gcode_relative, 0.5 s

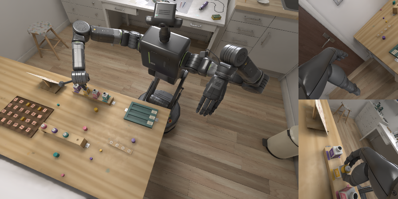R 463 -362 97, 0 0 -100, -55 -83 0, 23, tips 15 27 124, 24 66 125, 6 64 125, -10 43 56, -22 41 50. L 349 352 335, 0 0 -100, -100 0 0, 96, tips 15 12 123, 21 -106 124, 4 -106 125, -13 -107 122, -28 -104 102. Base. Camera 793 308 901, -48 -25 -84, -50 87 2

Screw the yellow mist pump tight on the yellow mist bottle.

T1 G91 G1 X-0.2 Y-0.7 Z-0.2 A0.1 B0.1 C51.8 S30.1
T1 M100 (thumb) 0.1 -2.6 0.1
T1 M100 (index) 0.2 3.9 0.0
T1 M100 (middle) 0.0 6.4 0.1
T1 M100 (ring) 0.2 0.1 3.4
T1 M100 (little) -0.5 -1.0 1.6
T2 G91 G1 X-0.2 Y0.2 Z0.0
